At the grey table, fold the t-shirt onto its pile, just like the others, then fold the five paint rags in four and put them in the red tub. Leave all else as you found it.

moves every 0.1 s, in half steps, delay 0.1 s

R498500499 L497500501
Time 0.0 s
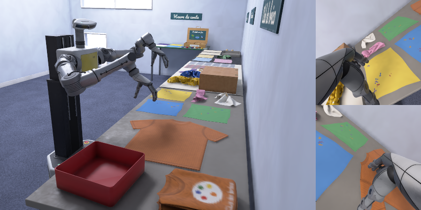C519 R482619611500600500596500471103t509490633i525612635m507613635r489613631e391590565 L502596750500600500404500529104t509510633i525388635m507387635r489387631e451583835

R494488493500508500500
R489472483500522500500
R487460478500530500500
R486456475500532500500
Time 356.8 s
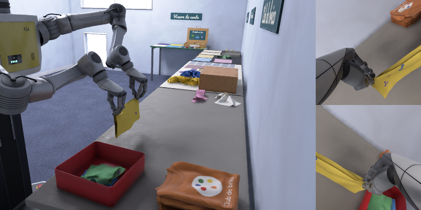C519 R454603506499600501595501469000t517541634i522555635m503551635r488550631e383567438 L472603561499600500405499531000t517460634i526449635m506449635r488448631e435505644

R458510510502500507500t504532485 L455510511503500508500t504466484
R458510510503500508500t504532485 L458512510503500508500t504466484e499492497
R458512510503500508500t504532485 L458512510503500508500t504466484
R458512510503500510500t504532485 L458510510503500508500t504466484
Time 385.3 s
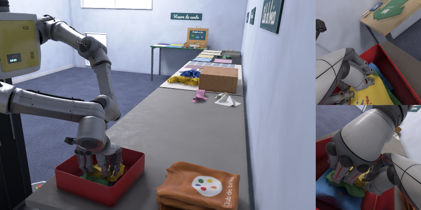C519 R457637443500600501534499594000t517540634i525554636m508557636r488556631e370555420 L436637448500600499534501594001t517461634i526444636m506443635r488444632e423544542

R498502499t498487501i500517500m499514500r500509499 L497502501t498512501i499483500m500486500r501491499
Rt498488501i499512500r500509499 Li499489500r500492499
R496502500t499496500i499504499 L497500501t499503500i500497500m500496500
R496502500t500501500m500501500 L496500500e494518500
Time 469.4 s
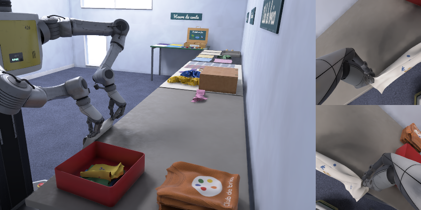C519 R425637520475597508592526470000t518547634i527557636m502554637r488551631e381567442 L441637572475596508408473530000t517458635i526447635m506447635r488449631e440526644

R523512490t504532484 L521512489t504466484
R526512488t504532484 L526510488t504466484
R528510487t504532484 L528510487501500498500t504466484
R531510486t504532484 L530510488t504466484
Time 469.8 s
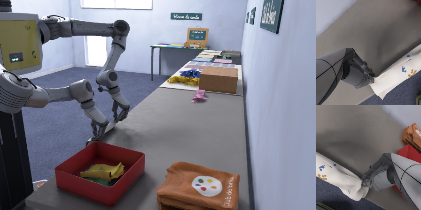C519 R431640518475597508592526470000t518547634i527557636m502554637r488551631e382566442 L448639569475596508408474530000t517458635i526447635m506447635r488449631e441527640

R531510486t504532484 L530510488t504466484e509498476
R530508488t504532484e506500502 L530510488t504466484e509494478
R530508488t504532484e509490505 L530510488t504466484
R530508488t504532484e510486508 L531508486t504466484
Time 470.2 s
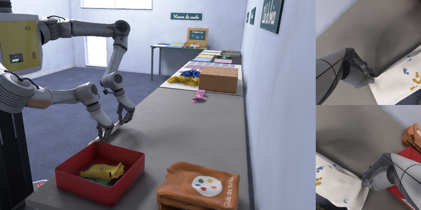C519 R438641515475597508592526470000t518547634i527557636m502554637r488551631e383565443 L455642567475596508408474530000t517458635i526447635m506447635r488449631e442527636

R530510488t504532484 L531508486t504466484
R528508487t504532484 L530506488t504466484
R529506485t504532484 L530504488t504466484
R531504486t504532484 L528504487t504466484
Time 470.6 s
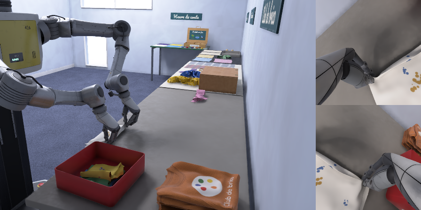C519 R444643513475597508592526470000t518547634i527557636m502554637r488551631e384565444 L461643565475596508408474530000t517458635i526447635m506447635r488449631e443527633

R531504486t504532484 L528504487t504466484
R530504488t504532484 L531504486t504466484
R530504488t504532484 L531504486t504466484
R530504488t504532484 L530504488t504466484e506496472
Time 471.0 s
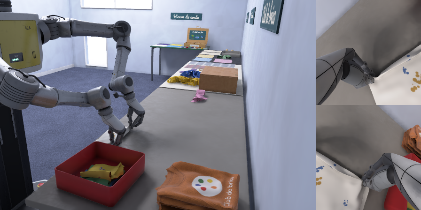C519 R452644510475597508592526470000t518547634i527557636m502554637r488551631e386564447 L469644562475596508408474530000t517458635i526447635m506447635r488449631e445528628

R528504487t504532484 L528504487t504466484e506498472
R527504487t504532484e513490511 L528504489t504466484e505498476
R526504488t504532484 L526502488t504466484e504500478
R525502490t504532484 L526502488t504466484e504498474
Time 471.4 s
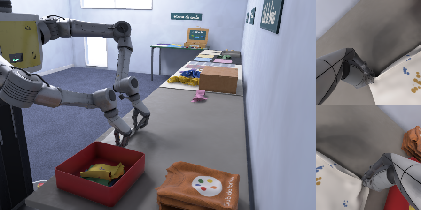C519 R459645507475597508592526470000t518547634i527557636m502554637r488551631e388563449 L476645559475596508408474530000t517458635i526447635m506447635r488449631e446528624

R521502491t504532484 L521504491t504466484
R511500493t504532484 L510500495t504466484
Rt504532484 L500502500t504466484
Rt504532484 Lt504466484
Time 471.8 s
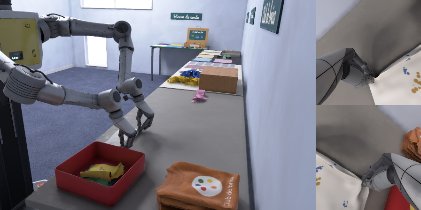C519 R463645506475597508592526470000t518547634i527557636m502554637r488551631e389562451 L480645558475596508408474530000t517458635i526447635m506447635r488449631e446528621

Rt504532484 Lt504466484
R498500499t504530485i493482492m504488494r500501500 L498500499t504468484i494518491m500508496r500499500
R501500498t501517492i496492496m504497497r500504500 L501500498t502481491i497507496m500499498r500493501
R503500497t498494498i497508499m502511499r500515501 L503500497t499502498i500491500m500488500r500482502
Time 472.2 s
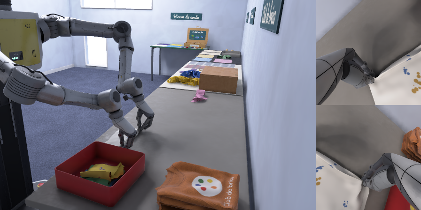C519 R463645506476597508592526470000t518547634i530555636m505555637r488551631e389562451 L480645558475597508408474530000t517457635i526446636m506447635r488448631e446528621

R503500497t497481500i496516501m500515499r500520502 L503500497t498514500i500481501m500483501r500480500
R503500497t496478501i498516500m501513499r500514500 L503500499t497518501i500482500m500482502r500485500
R503498497t497485501i498511499m501510499r500509499 L503498499i499488499m500490501r500493499
R503498499t499495500i499504499 L503498497t499505500i499497499
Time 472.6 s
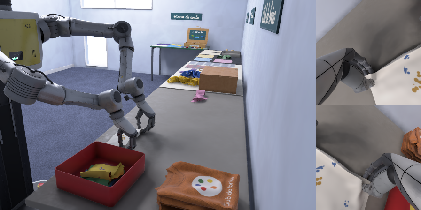C519 R464645505476597508592526470021t516532634i526570636m506569636r488570632e389562451 L481645557475597508408474530022t515468634i526429636m506430635r488428632e446528621

R503500499m500502500
R503500497t500501500i500499500 L501500496t500499500
R503500497i500499500 L503500497
R503500497 L503500497
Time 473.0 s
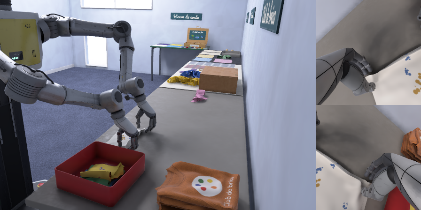C519 R465645505476597508592526470030t515527634i525574635m507574635r488574631e390561451 L482645557475597508408474530031t515473634i525426635m506426635r488425632e446527619

R503500497 L503500499
R503498499 L503500499
hold
hold
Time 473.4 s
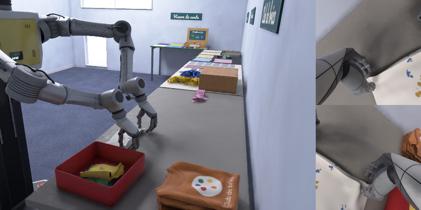C519 R466644505476597508592526470029t515528634i525574635m507574635r488574631e390561452 L483645556475597508408474530030t515473634i525426635m506426635r488425632e446527619

R508498495t500498500i500501500m500502500r500502500e506500500 L508494495t500501500i500499500m500499500r500499500
R519492490t499495500i500505500m500505500r500505500e512500507 L519490490t499504500i500496500m500496500r500496500
R526490488t499492500i500508500m500508500r500508500e513492511 L526490488t499508500i500492500m500493500r500492500e501500485
R526486488500498500500t499493500i500507500m500507500r500507500 L523486490498502499500t499507500i500493500m500493500e501506496
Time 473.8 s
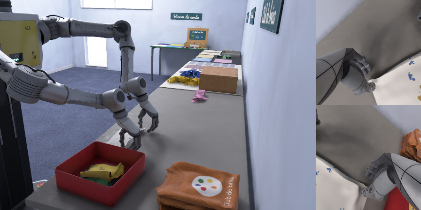C519 R469643504475597508592526470036t514524634i525577635m507577635r488577631e392561453 L486643555475597508408474530035t514475634i525424635m506423636r488423632e446527617

R514480492500486496500 L503482499498514495500
R504470495499472491500 L486470503497528492500
R500462496498466489500 L478464507495534490500
R498464493498466489500e491468473 L476466506495534492500
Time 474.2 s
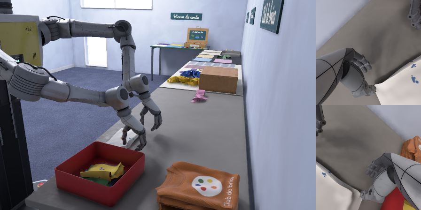C519 R473639502478597505595523479047t513519634i525582635m507583635r488583631e392558450 L488639555479597509411477540046t513480634i525418635m506417636r488417632e446526621

R500468494500468489500 L478468507495534492500
R500470496500468489500 L476470506495534492500
R496482505501466492500 L470482501493534495500
R496490516503468493500 L466492494493534497500
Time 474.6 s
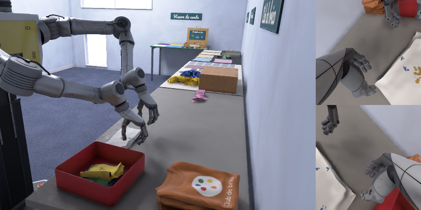C519 R473631501486599499599514507047t513519634i525582635m507583635r488583631e389552443 L483631556490599510425486565047t513481634i525418635m506417636r488417632e444521632

R494498521504468495500 L463498490494534498500
R492500521504468495500 L462500492496534499500
R492498521504470495500 L461498490494536500500
R492498521504470495500 L461498490494534500500
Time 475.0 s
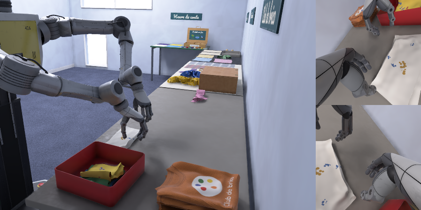C519 R473630505490599498595510528047t513519634i525582635m507583635r488583631e389551442 L477630554493599508441490580047t513481634i525418635m506417636r488417632e443522635

R492498521504468495500e511478504 L460498491494534498500
R492498521502468494500 L460500491494534498500
R492498521502468494500 L463500490496534499500
R492498521503468497500 L463498490496534499500
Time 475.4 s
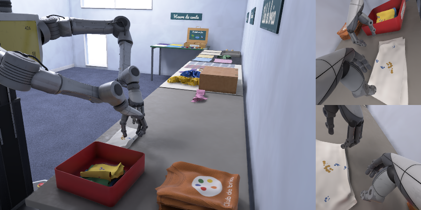C519 R471630510495600498585506552047t513519634i525582635m507583635r488583631e390547442 L468630552497600505467494594047t513481634i525418635m506417636r488417632e442521637

R493498519503470497500 L461498490494534500500
R492496521504470495500 L460500491494534500500
R491498522504468495500 L463498490496534499500
R493500523502468494500 L464500488496534499500
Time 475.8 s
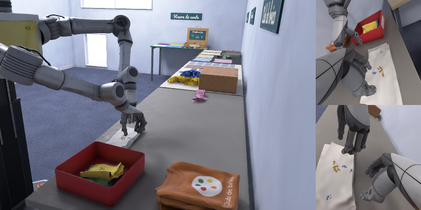C519 R471629514498600499573502569047t513519634i525582635m507583635r488583631e392544444 L461629550499600502489498599047t513481634i525418635m506417636r488417632e442520636

R494504528501470496500 L467506481496532500500
R495510535500472500500 L470512472497528501500
R497514542502472501500 L473514469500528500500
R497514542502472501500 L472514466500528500500e512504447
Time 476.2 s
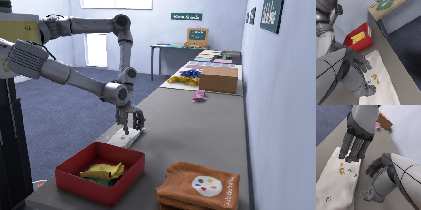C519 R470631522500600500553500585047t513519634i525582635m507583635r488583631e397541451 L454630545500600499515501599047t513481634i525418635m506417636r488417632e445519627

R495514541500472500500 L472514466499528502500
R494514538500474500500 L473514470499526502500
R495508524500484500500 L484508481500516500500
L492504493
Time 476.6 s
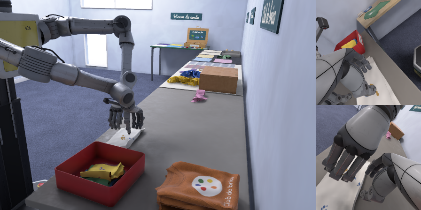C519 R470633529500600501537499593047t513519634i525582635m507583635r488583631e399546457 L449633539500600499533501594047t513481634i525418635m506417636r488417632e446520620

R496500500
hold
R496502499 L497504501
R494516498e500506506 L498516499
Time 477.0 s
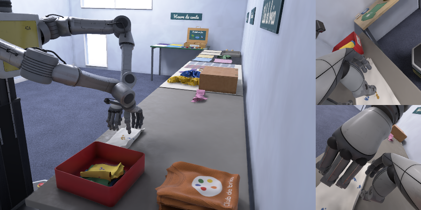C519 R470633531500600501535499594047t513519634i525582635m507583635r488583631e399547458 L449633538500600499535501594047t513481634i525418635m506417636r488417632e446521619

R490530498e499516508 L496530499
R489538500e496524509 L494538498
R489536500e496524509 L495538496
R491528501 L497528497
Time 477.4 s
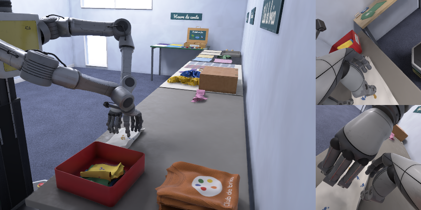C519 R469640530500600501535499594047t513519634i525582635m507583635r488583631e399551460 L448640538499600499535501594047t513481634i525418635m506417636r488417632e446527618

R494520500 L498520499
R496516499 L498516499
R498516499 L498518499
R497518501 L496518500
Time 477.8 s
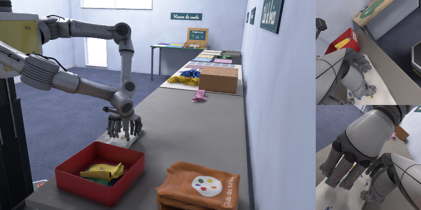C519 R468644530500600501535499594047t513519634i525582635m507583635r488583631e398553460 L448644538500600499535501594047t513481634i525418635m506417636r488417632e446530617

R496518500 L497518501
R496516500 L498516499
R498514499 L498516499
R498510499
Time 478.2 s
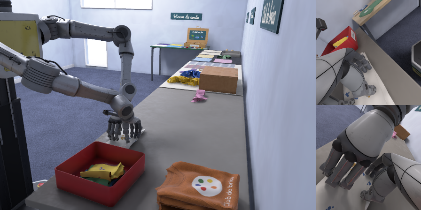C519 R468647531500600501535499594047t513519634i525582635m507582635r488583631e398556462 L448647538500600499535501594047t513481634i525418635m506417635r488417632e446533617

L498510499
L498510499i500499501
Li500498501
Ri500501501m500501501
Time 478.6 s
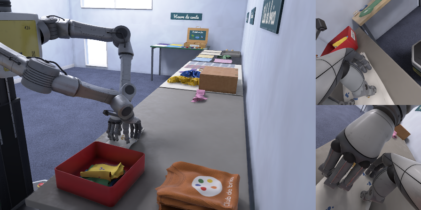C519 R468647531500600501535500594047t513518634i525582635m507582635r488583631e398556463 L448647538500600499535501594047t513482634i525419635m506418635r488417632e446534617

Lm501498500
Rt500502501i500499501m500499501r500498500 Lt500497500i500501500m500501500r500502500
Rt501505500i500496500m500496500r500495500 Lt501495500i500505500m500505500r500505500
Ri500494500m500495500 Lr500505500
Rt501506500i500493500m500495500r500495500 Lt501495500i500505500m500505500r500506500
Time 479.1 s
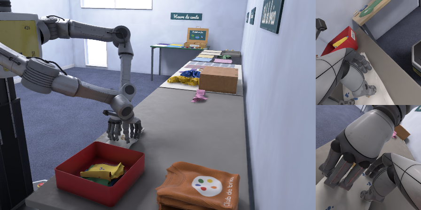C519 R468647531500600501535499594042t514520634i525579636m507579635r488579631e398557463 L448647538500600499535501594042t514480634i525422635m506422635r488422632e446534617

Ri500494500m500495500r500495500 Lt501495500i500505500m500505500r500506500
Rt501504500i500493499m500495500r500495500 Lt501495500i500505500m500505500r500506500
Rt501505500i500493499m500495500r500495500 Lt501495500i500505500m500505500r500506500
Rt501505500i500494500m500495500r500495500 Lt501495500i500505500m500505500r500506500
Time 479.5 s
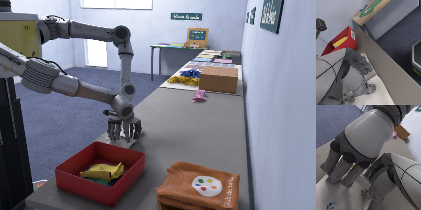C519 R468647531500600501535499594032t514523634i525571635m507572635r488573631e398556463 L448647538500600499535501594032t514476634i525427635m506427635r488429632e446534617

Rt501505500i500495500m500495500r500495500 Lt501495500i500505500m500505500r500506500
Rt501506500i500495500m500495500r500495500 Lt501495500i500505500m500505500r500506500
Rt501506500i500494500m500495500r500495500 Lt501494500i500505500m500505500r500506500
Rt501506500i500494500m500495500r500495500 Lt501494500i500505500m500505500r500506500
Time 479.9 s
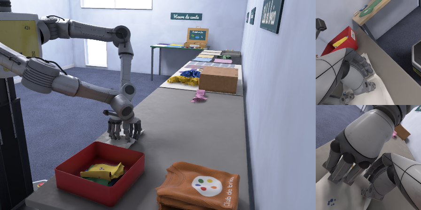C519 R468647531500600501535499594024t514526634i525566636m507567635r488567631e398556463 L448647538500600499535501594023t515472634i525432635m506433635r488436632e446534617

Rt501507500i499494500m500495500r500495500 Lt501494500i500505500m500505500r500506500
Rt501507500i499493500m500495500r500495500 Lt501494500i500504500m500505500r500506500
Rt501506500i500493500m500495500r500495500 Lt501494500i500504500m500505500r500506499
Rt501506500i500492499m500495500r500495500 Lt501493500i500505500m500505500r500506499
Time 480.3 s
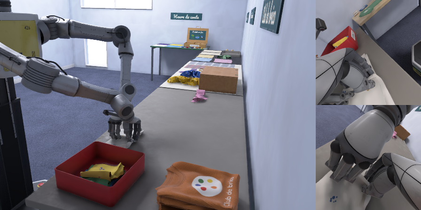C519 R468647531500600501535499594010t516533635i525559637m507560635r488560631e398556463 L448647538500600499535501594011t516466635i525439635m506439636r488444632e446534617

Rt501507500i500492498m500495500r500495500 Lt501493500i500505500m500505500
Rt501503499i499496499m500495500r500495500 Lt501497499i500505500m500506500
Rm500494500r500495500 Li500506500m500506500
Rt501507499i499496499m500498499 Li500506499m500502499
